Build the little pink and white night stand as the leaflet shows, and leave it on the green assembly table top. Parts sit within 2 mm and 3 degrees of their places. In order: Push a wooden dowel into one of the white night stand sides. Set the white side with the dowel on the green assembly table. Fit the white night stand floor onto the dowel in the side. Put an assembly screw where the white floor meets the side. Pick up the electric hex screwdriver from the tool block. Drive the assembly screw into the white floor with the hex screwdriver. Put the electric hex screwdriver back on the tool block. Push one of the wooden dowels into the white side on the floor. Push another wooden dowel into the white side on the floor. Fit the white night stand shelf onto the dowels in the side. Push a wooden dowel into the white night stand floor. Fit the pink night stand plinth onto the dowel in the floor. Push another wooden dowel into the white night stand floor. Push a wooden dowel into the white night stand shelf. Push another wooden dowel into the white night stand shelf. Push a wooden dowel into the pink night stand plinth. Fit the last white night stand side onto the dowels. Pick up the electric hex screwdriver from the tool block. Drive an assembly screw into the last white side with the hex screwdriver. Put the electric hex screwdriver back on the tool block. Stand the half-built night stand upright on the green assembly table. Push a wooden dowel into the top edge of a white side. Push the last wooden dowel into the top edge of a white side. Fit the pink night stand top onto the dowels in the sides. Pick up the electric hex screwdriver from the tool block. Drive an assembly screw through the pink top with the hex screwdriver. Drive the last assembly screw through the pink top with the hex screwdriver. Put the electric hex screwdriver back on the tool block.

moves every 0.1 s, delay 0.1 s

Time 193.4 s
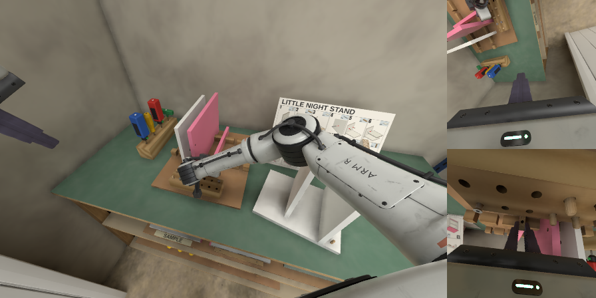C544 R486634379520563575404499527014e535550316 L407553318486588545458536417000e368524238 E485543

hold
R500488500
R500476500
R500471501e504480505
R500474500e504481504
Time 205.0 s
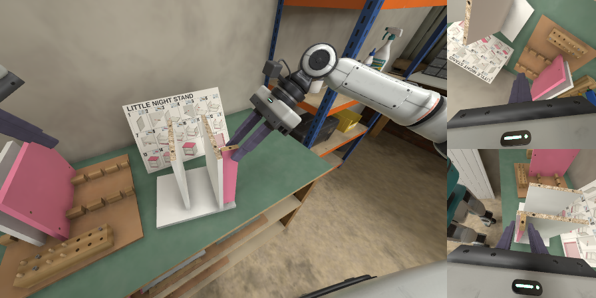C544 R503573331439577482472500596036e606540303 L407553318486588545458536417000e368523238 E485543

R504473500498495504500
R483483494497490506500
R479497494498491505500e487501510
R486507496499495504500e494503504
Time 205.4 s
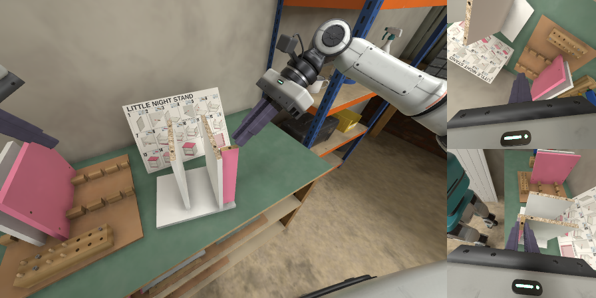C544 R502563331436573475464500593000e602539306 L407553318486588545458536417000e368523238 E485543

R494507497
R498504499500499501500
R499501500
hold
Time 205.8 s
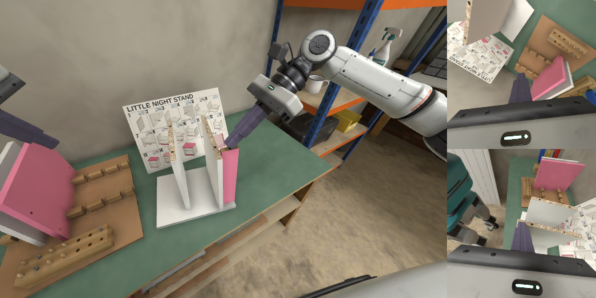C544 R500566330435571473461500592000e602541306 L407554318486588545458536417000e368524238 E485543

hold
hold
R500506500
R500511500
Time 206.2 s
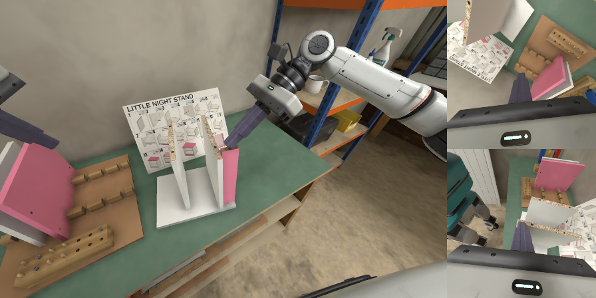C544 R500567330435571473461499592000e602541306 L407554318486588545458536417000e368524238 E485543

R500513500
R501517500
R501522500
R501526500
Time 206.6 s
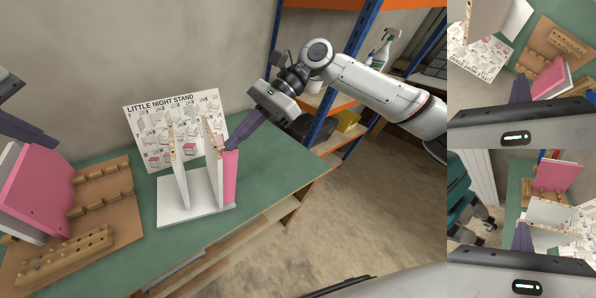C543 R500569331433569473461497592000e603543306 L407554318486588546458536417000e368524239 E485543

R501530499
R501533499
R501534499
hold
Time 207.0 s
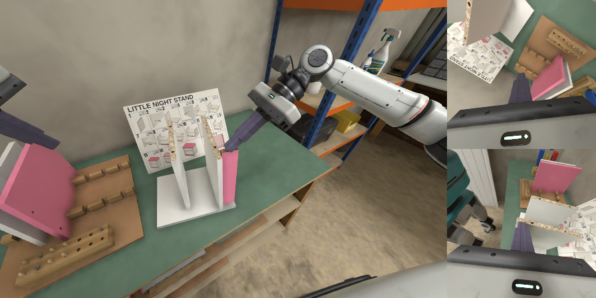C543 R500570331431568474461496592000e603544306 L407554318486588546458536417000e367524239 E485543

hold
R500537499
R500541499
R501546498
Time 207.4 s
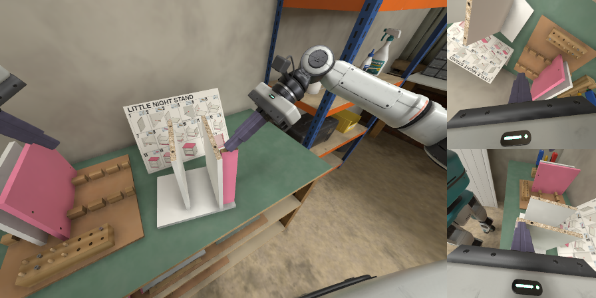C543 R500570332430567474461496592000e603545306 L407553318486588546458536417000e367524240 E485543

R499501504500500500510 L499503504
R499501504499500499505
hold
hold
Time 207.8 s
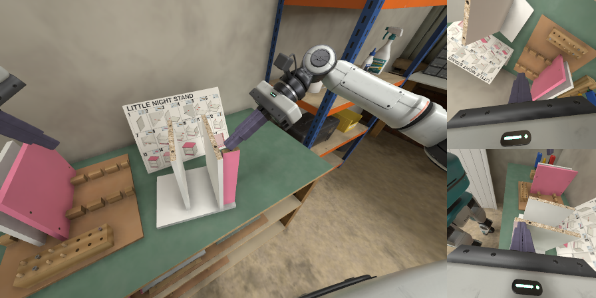C544 R499569332429566473462496592010e604545304 L407554318486588545458536417000e368524238 E485543

hold
L500500501
R501500499500500498500
R503490496500499496500
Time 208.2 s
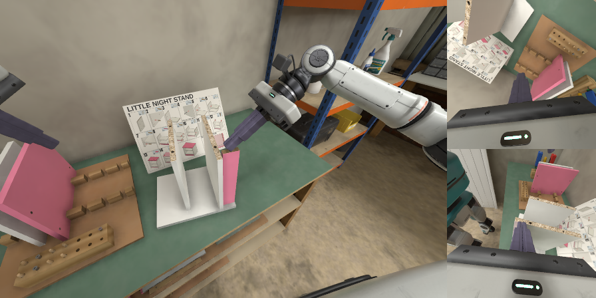C544 R500569331430567474462496592000e604545305 L407554318486588545458536417000e368524238 E485543

R503485495500499494500
R502498496500500495500
R502512497499500496500
R502511498
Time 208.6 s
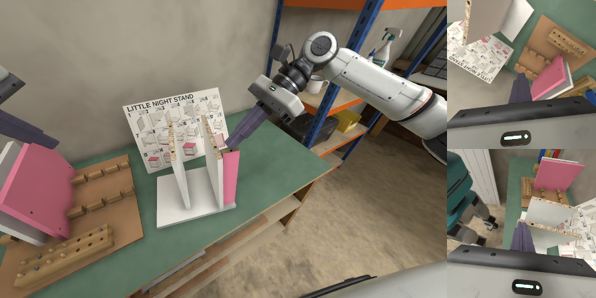C544 R501569329436572473461500592000e602543306 L407554318486588545458536417000e368524238 E485543

R500504500
R500501500e502496499
Re502496499
hold
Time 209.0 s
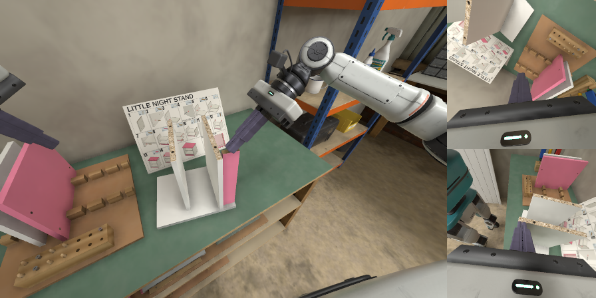C544 R501569329436572472461500592000e603542306 L407554318486588545458536417000e368524238 E485543

hold
hold
R500506500
R500511500
R500515500
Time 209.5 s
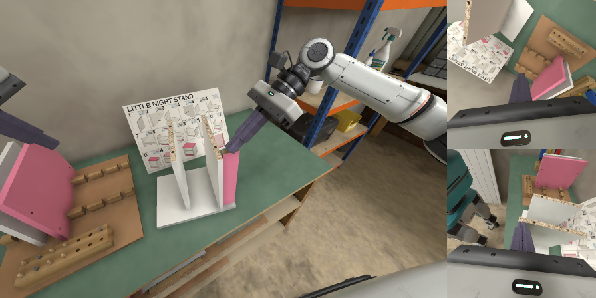C544 R501570329435571473461500592000e603543306 L407554318486588545458536417000e368524238 E485543

R500521500
R501526500
R501532500
R501537500
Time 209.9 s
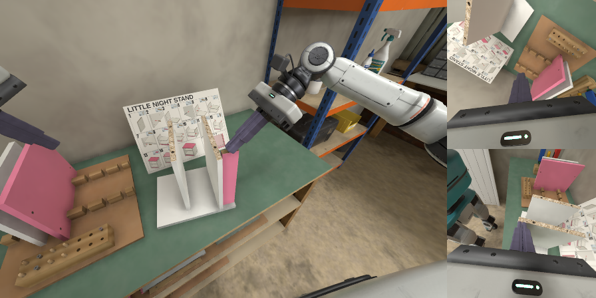C543 R500570330433569473461497592000e604544306 L407554318486588546458536417000e367524239 E485543

R503541500
R504542499
R500502504499500500500 L500502504
hold
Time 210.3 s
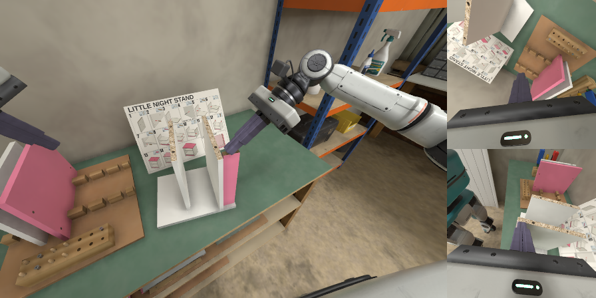C543 R500571331431567473461497592000e604545305 L407554318486588546458536417000e368524239 E485543

hold
hold
R499499499501500499500
R500496501 L499505498499501500522
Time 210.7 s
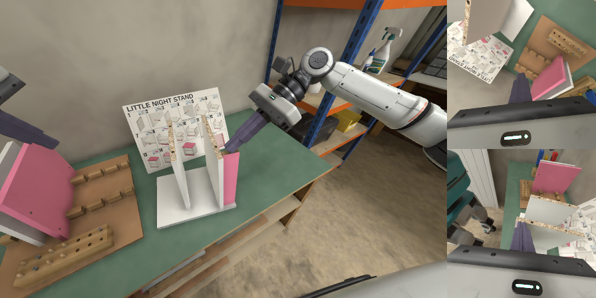C544 R500570331431567473461497592000e604545305 L407554318486588545458536417000e368524238 E485543

R503483502501501498500 L494523489494506499500
R508472503503502496500 L488540480489512498500
R517480506507504493500e508481496 L485547476487514497500
R527493510510506490500 L486548475487514497500
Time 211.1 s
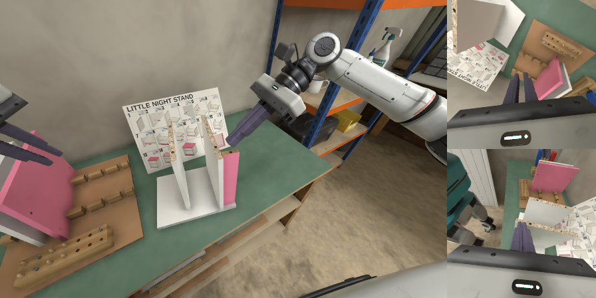C544 R502563332433571477463495593000e605540304 L403566312492593537448528419022e365529230 E485543

R533498512511506488500 L487547475487514497500
R533498512511506488500 L487546475487514498500
R532498512511506488500 L486547475487514498500
R533498512511507488500 L485546475487513498500
